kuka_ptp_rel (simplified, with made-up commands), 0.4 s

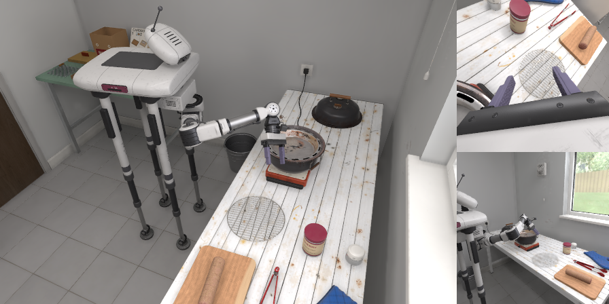R joints 74 109 -78 107 -112 106 62, 727 -275 227, 23 -65 -72, -62 -67 41, 74. Torso joints 456. Base. Camera 847 -1322 1118, -23 75 -62, 96 27 -4

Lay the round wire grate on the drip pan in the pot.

PTP_REL {A1 1.48, A2 -1.65, A3 -5.22, A4 -4.05, A5 1.14, A6 -3.10, A7 13.30}
